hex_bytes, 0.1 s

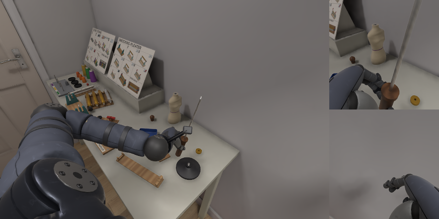R 482 308 154, 0 100 0, 71 0 71, 96, tips 15 -12 123, 24 105 124, 6 106 125, -10 40 66, -21 39 59. L 70 513 445, 54 82 18, 21 8 -97, 18, tips 15 -29 125, 24 -62 125, 6 -63 125, -10 -42 56, -22 -42 51. Base. Head 45 37. Camera 1438, 0 60 80, 100 0 0

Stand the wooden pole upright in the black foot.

8008008008008008000008008008008008008008008008008008008008008008008368778257F9886799F5A800800800800800800800800800800800800800800800800800800800800
